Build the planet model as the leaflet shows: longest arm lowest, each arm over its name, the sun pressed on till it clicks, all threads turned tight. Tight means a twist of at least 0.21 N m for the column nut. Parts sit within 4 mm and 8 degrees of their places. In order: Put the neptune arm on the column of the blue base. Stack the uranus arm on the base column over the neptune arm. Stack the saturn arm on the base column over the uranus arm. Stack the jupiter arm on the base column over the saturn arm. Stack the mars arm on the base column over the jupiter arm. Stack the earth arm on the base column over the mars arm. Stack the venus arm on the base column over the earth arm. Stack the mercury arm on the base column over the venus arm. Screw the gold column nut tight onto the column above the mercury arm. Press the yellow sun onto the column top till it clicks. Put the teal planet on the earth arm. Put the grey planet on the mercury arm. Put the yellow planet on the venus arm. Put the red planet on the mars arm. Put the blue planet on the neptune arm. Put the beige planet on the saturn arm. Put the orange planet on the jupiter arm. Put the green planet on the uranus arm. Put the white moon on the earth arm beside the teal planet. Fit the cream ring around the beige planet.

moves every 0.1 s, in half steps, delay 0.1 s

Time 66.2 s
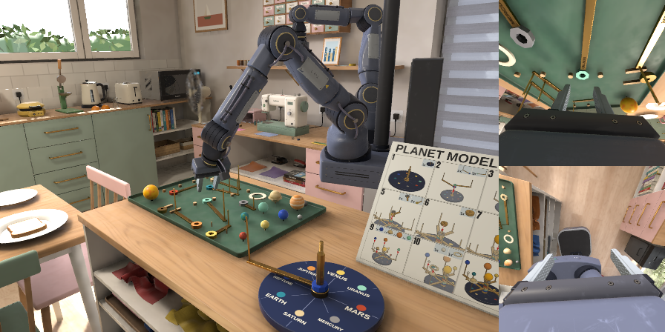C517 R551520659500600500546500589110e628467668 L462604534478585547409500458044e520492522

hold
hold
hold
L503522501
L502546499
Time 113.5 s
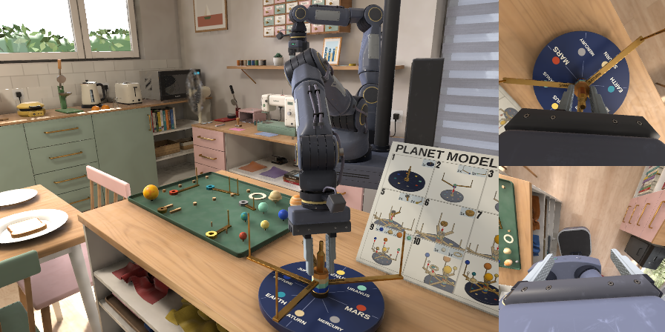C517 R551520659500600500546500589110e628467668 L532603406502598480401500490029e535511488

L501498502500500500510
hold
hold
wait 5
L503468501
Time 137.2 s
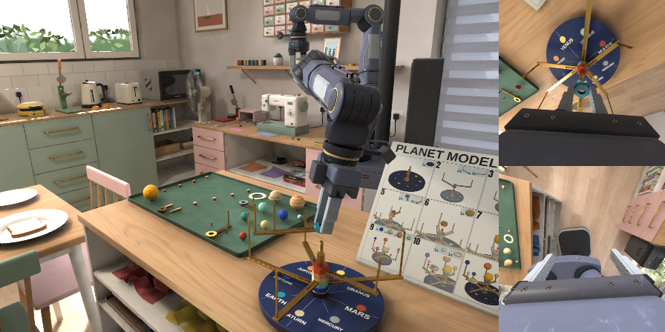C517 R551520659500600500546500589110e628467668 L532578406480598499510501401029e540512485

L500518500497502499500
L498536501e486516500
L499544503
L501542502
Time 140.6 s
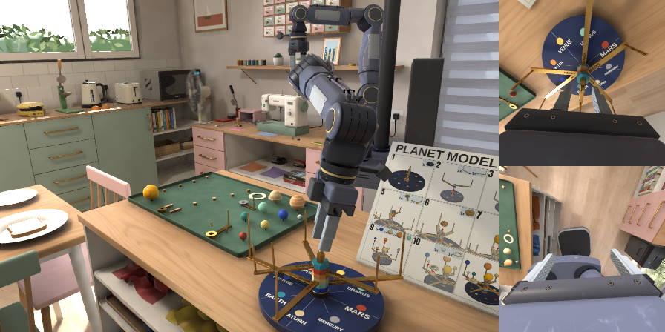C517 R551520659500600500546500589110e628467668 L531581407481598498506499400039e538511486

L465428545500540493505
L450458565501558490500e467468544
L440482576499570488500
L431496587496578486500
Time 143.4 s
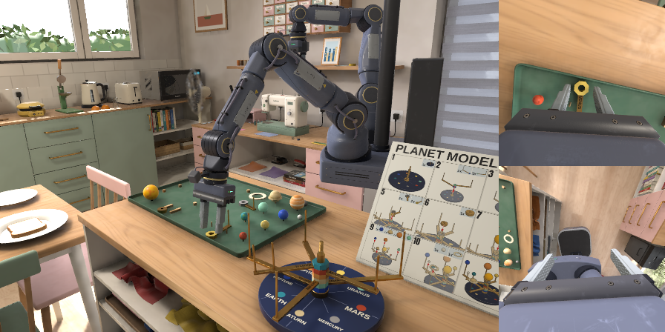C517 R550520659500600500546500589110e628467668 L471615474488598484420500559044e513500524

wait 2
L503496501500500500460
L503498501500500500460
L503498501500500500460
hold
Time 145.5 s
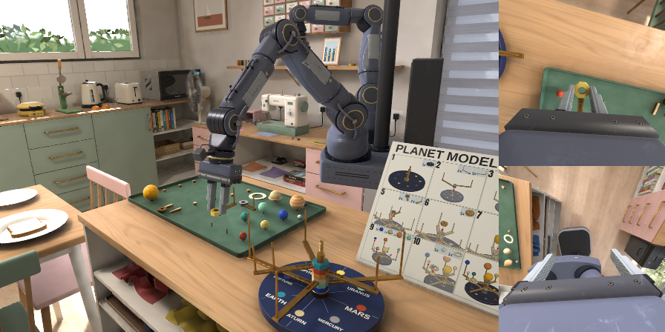C517 R551520659500600500546500589110e628467668 L479593465488598484420500560029e525488523

L570432424500502500500e547474473
L575436418
L575444418
L575454418500502500500
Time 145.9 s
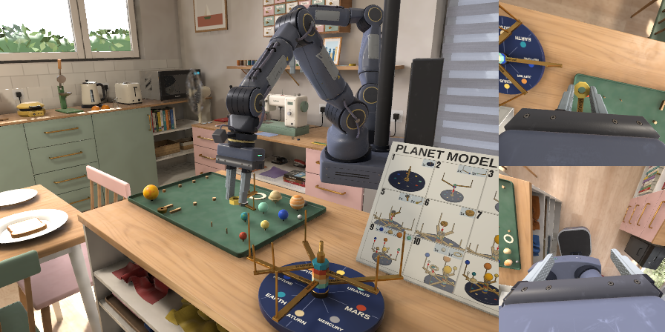C517 R551520659500600500546500589110e628467668 L493581449488598484421500561029e534483518

L576464416
L576474416
L580484415
L583492411500502500500
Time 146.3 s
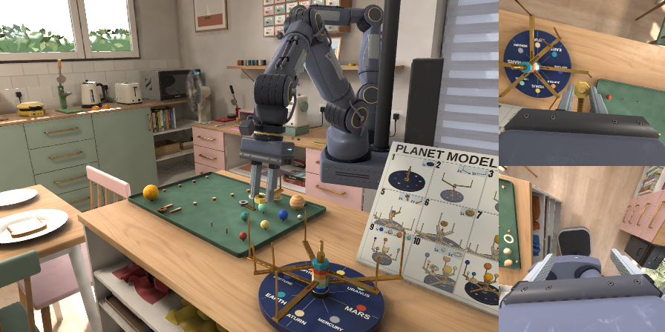C517 R551520659500600500546500589110e628467668 L509575432488598485421500562029e537486509

L584502410
L583510411498502501500
L579514413498502501500
L568510428
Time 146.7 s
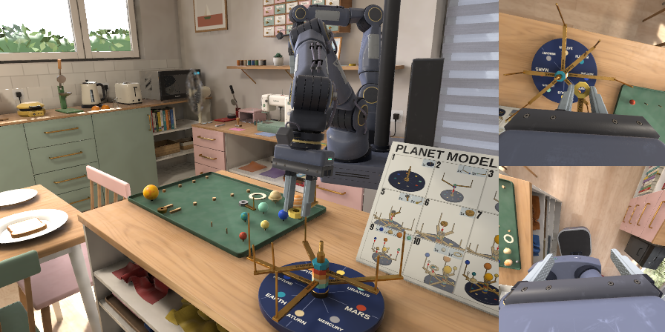C517 R551520659500600500546500589110e628467668 L525577413488598485422500563029e541495496

L551508447
L527502472
hold
L501498502
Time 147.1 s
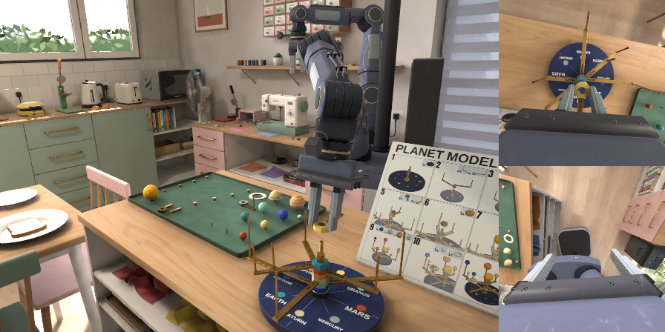C517 R551520659500600500546500589110e628467668 L532578406487598485422500563029e543500491

hold
L501502502
L501518502
L501538502
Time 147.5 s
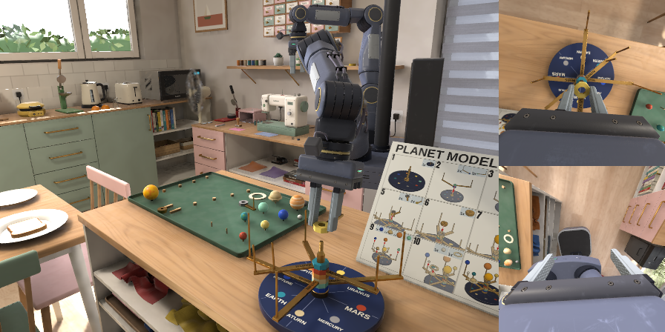C517 R551520659500600500546500589110e628467668 L532579406488598484422500563029e543500490

L501546502
L501546502
L501540502
L504540502
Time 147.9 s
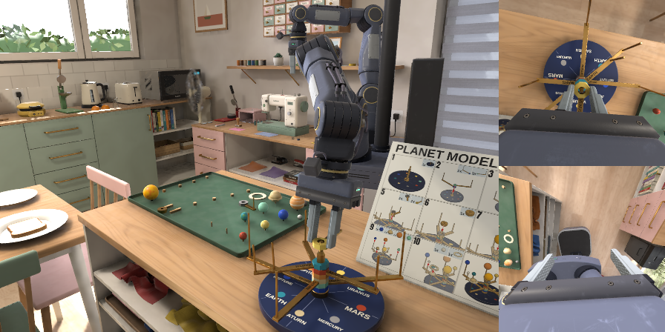C517 R551520659500600500546500589110e628467668 L532589406488598485422500563029e542503489

L504538502
L501530502
L501518502
hold
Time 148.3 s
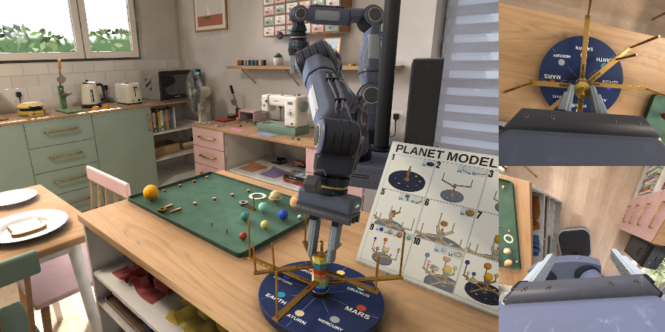C517 R551520659500600500546500589110e628467668 L532595406488598484422500563029e542506487

hold
hold
L501500502500500500510
hold
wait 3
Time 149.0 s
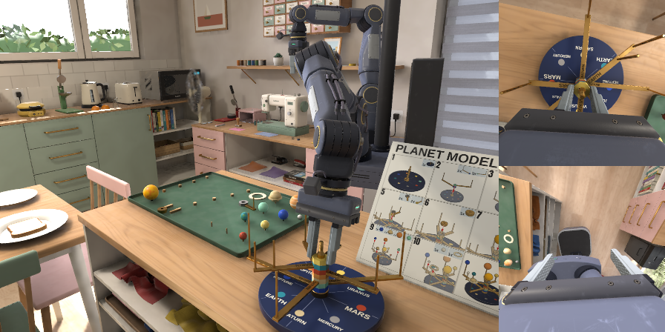C517 R551520659500600500546500589110e628467668 L532596406488598484422500563039e541506487

hold
hold
hold
hold
L501466502
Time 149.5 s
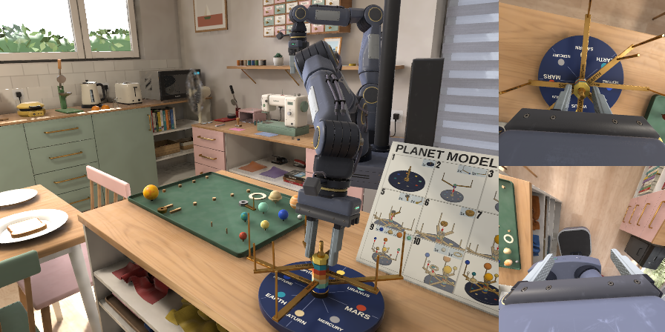C517 R551520659500600500546500589110e628467668 L532596406488598484422500563039e541506487

L501436504
L497422517500496500500
L491438537500490500500
L481456568500478500500
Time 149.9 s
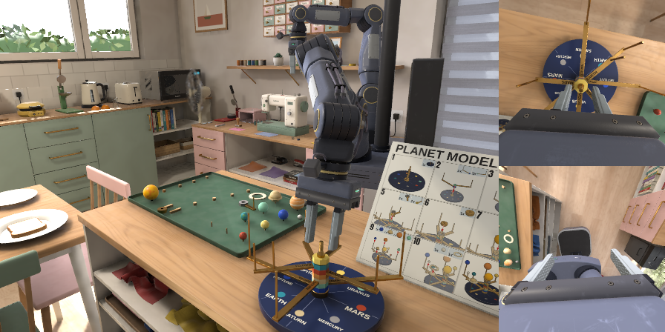C517 R551520659500600500546500589110e628467668 L531585408488598484421500562039e542498493

L469474598500470500505e480432581
L462484619501464502500
L460486628500460500500
L461488629502458499500
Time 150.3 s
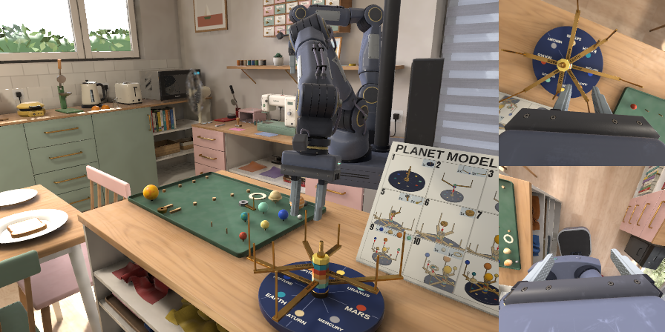C517 R551520659500600500546500589110e628467668 L525579428491598482410500543040e540484510

L461492629502460499500
L460500628502460499500
L460506628501460502500
L459512629501460502500
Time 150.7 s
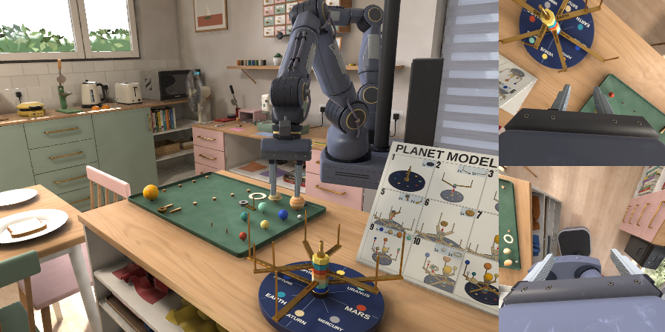C517 R551520659500600500546500589110e628467668 L516579454497598480401500516044e544474525

L461518625500460500500
L461528622502462499500e481494554
L460534623503462501500
L461540622501462502500
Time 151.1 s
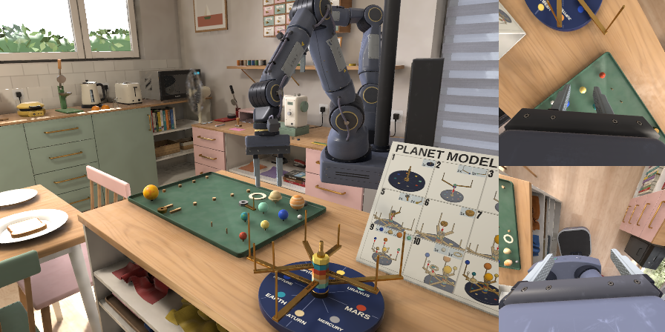C517 R551520659500600500546500589110e628467668 L508584479503598480401500489044e542472536

L463546621500462500500
L465552620500462500500
L465554620501462502500
L463556621501462502500
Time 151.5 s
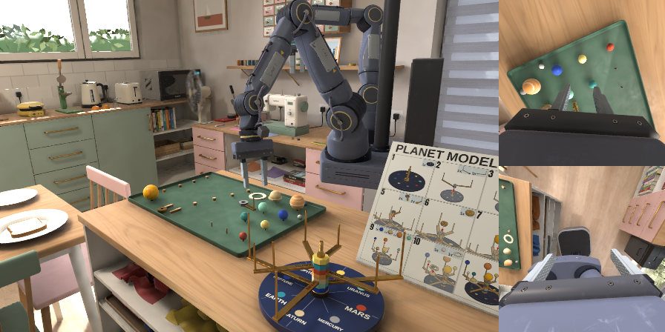C517 R550520659500600500546500589110e628467668 L500593504508598481407500463044e530477552

L464554615501464502500
L470546599502470499500
L480534574502478499500
L490516538501488502500
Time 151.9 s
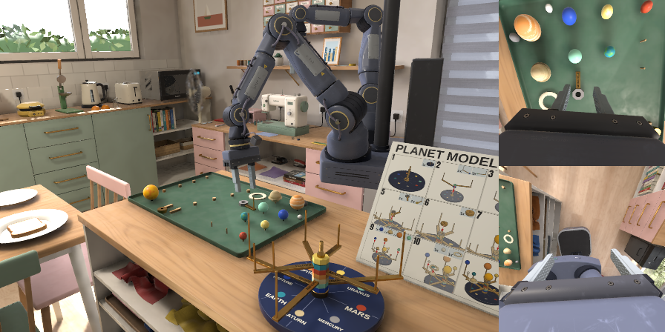C517 R550520659500600500546500589110e628467668 L493604526512598483418500442044e522485567

hold
hold
hold
hold
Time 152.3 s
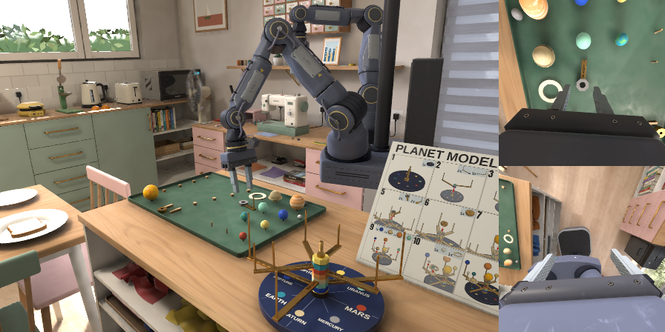C517 R551520659500600500546500589110e628467668 L492605529512598484420500439044e522486568

hold
hold
L501498497
hold
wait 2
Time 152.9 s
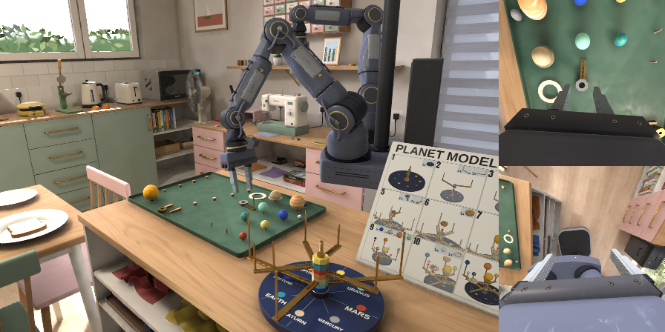C517 R551520659500600500546500589110e628467668 L492605528512598484420500440044e522486568

L502522499
L502546499500498500500
L502558499
L500550500
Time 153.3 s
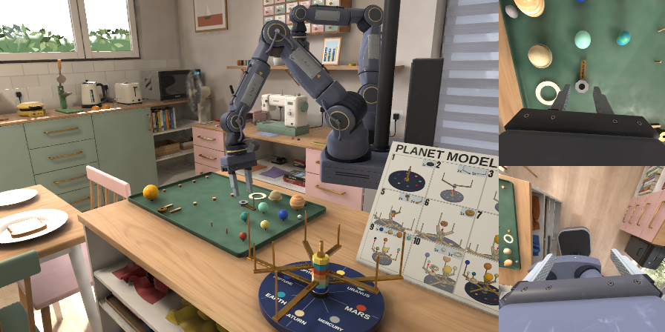C517 R551520659500600500546500589110e628467668 L492611528512598484421500439044e517490568

L500528500
L503510501
hold
L503498501500500500460
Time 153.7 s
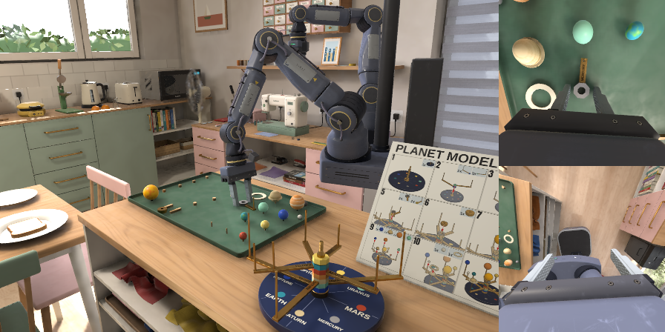C517 R551520659500600500546500589110e628467668 L492617528512598484421500439044e515493567

L502498499500500500460
L502498499500500500460
hold
L503498501500500500471
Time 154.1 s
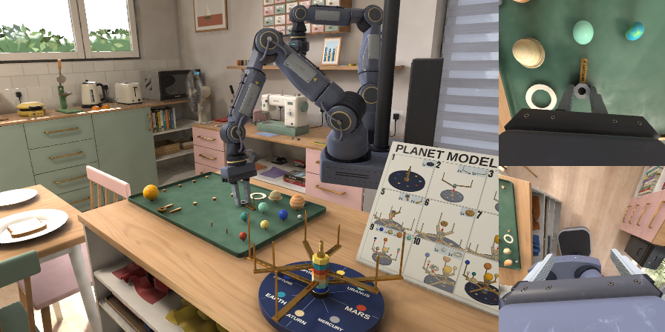C517 R551520659500600500546500589110e628467668 L492617528512598484421500439029e515493567

hold
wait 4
L500474493
L502450482500502500500
L506440455500506500500
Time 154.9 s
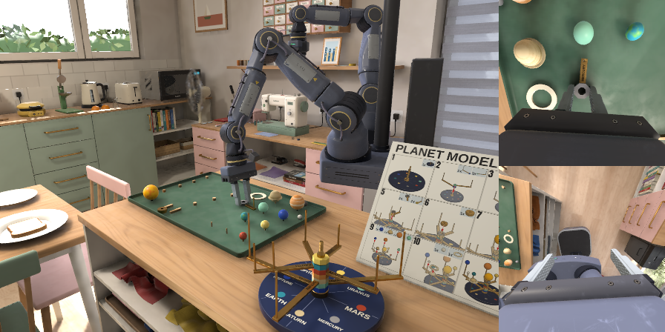C517 R550520659500600500546500589110e628467668 L491614527512598484421500439029e517490566

L510450428500510500500
L510460400500512500500
L510468382500514500500
L512470374500514500500
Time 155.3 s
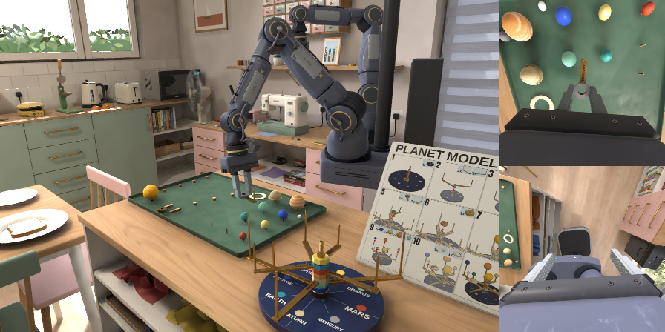C517 R551520659500600500546500589110e628467668 L493604512511598483417500445029e521485554

L513470376500514500500
L516470376498516501500
L519472377498516501500
L524470378498514501500
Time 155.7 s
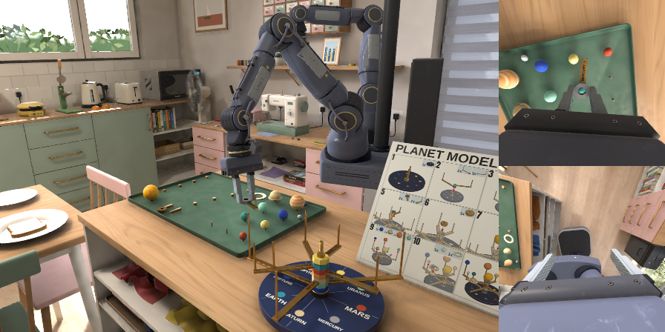C517 R551520659500600500546500589110e628467668 L496598486509598482411500454029e522484539

L529470382500514500500
L535470383500516500500
L540470384498516501500
L545470388498516501500
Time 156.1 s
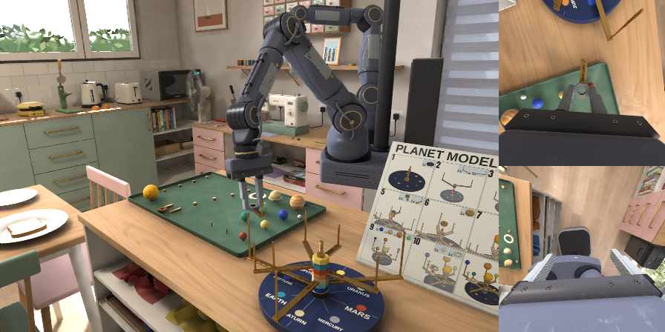C517 R551520659500600500546500589110e628467668 L502593462507598482407500464029e526486525

L550470387500516500500
L555470391500514500500
L560470392498514501500
L565468392498516501500
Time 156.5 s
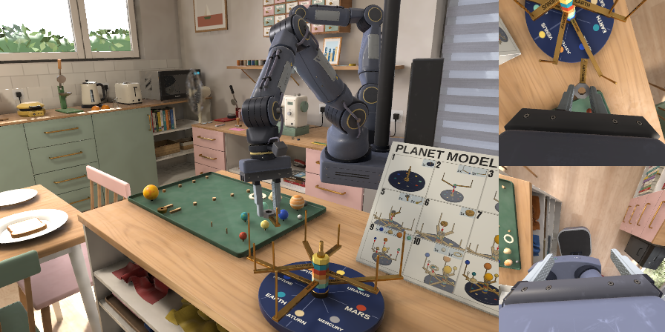C517 R550520659500600500546500589110e628467668 L512587439506598481403500474029e530490512

L569470394500516500500
L566472398500514500500
L565472399498514501500
L554474416498512501500
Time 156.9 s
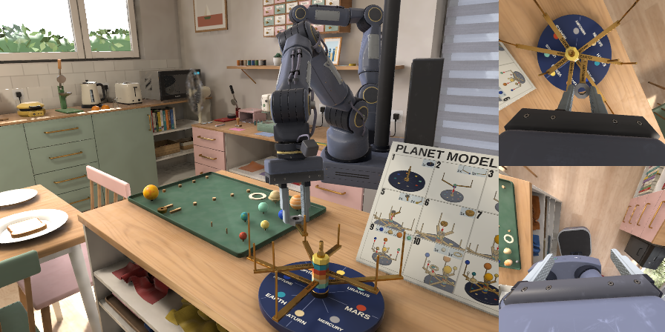C517 R551520659500600500546500589110e628467668 L525581417503598481401500485029e535497499

L541480439498510501500
L522488468
hold
hold
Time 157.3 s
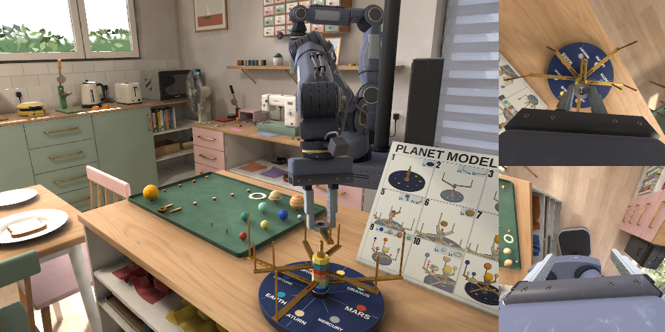C517 R551520659500600500546500589110e628467668 L532578406502598480400500490029e539500493

hold
hold
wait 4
L502516503
L502534503
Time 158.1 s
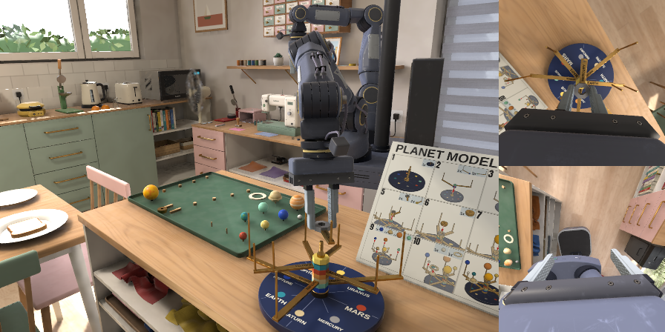C517 R551520659500600500546500589110e628467668 L532578406502598480400500490029e538501493

L502542503
L501538502
L501534502
L503534501
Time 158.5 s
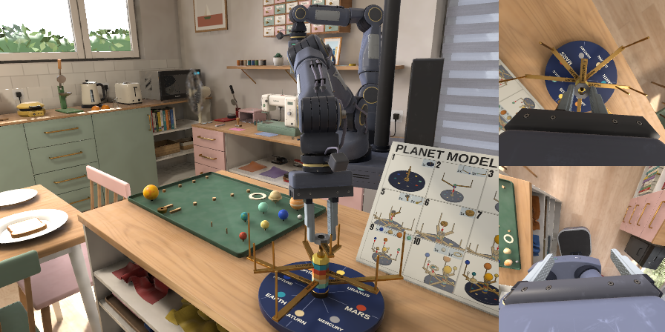C517 R551520659500600500546500589110e628467668 L532587406502598480400500490029e537504492

L503532501
L503526501
L502516503
hold
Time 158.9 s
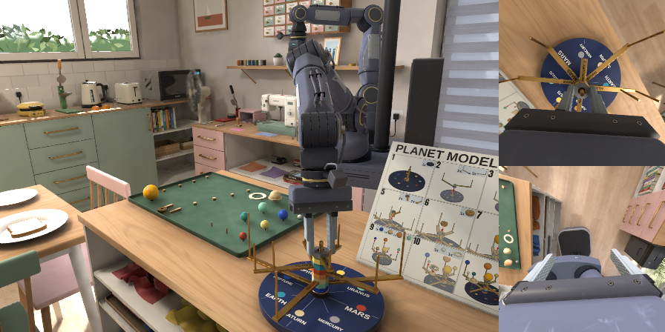C517 R551520659500600500546500589110e628467668 L532593406502598480400500490029e537506490

hold
L502500503502500499510
hold
hold
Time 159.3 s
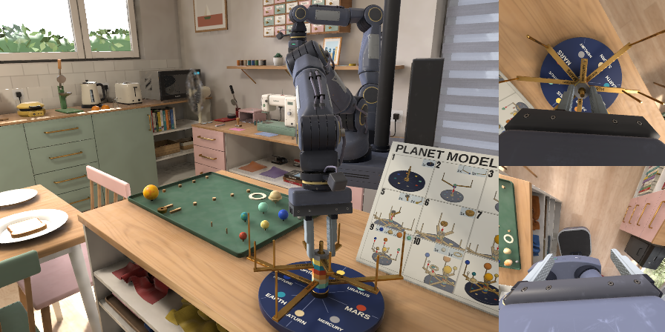C517 R551520659500600500546500589110e628467668 L532593406502598480400500490029e536506490

hold
hold
hold
L502466499
L501434502
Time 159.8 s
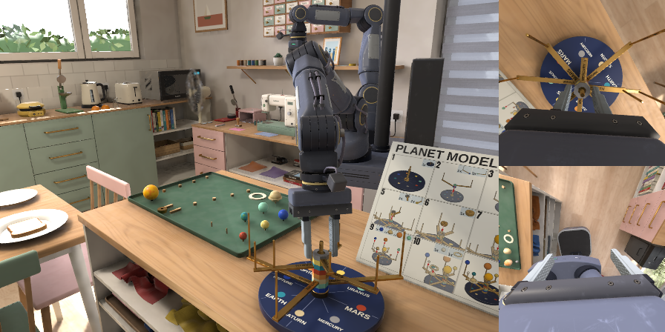C517 R551520659500600500546500589110e628467668 L532593406502598481400500490039e537506491

L492410510500502500500
L481414525501504502500
L461434543503506501500
L447466562503508501500
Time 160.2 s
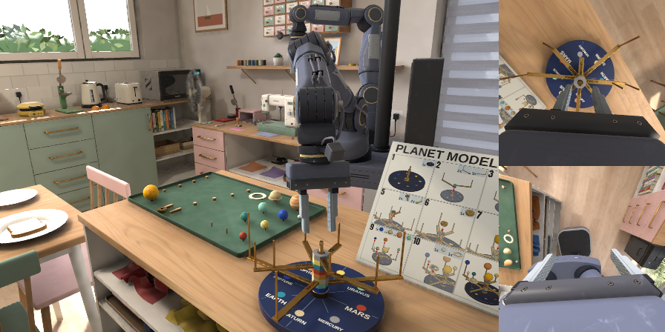C517 R551520659500600500546500589110e628467668 L529577409501598480400500492039e538497497

L428498579504510499500
L419518591504512499497
L412528595506514501497
L411526598506514501500
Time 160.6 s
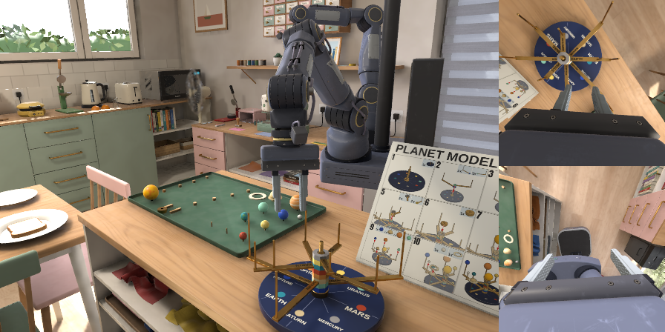C517 R551520659500600500546500589110e628467668 L514577425500599483400500500039e534491507

L411528598506514501500
L413528597504514499500
L415528596504514499500
L413526597506514498500
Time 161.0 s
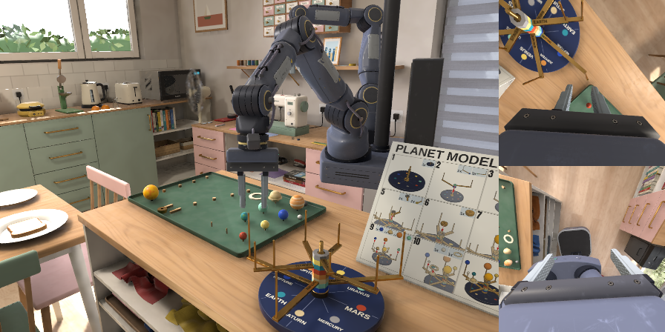C517 R550520659500600500546500589110e628467668 L496583445499599486400500510036e529489515

L413526597507514500500
L415526596506514501500
L414528598504514499500
L414528598504514499500
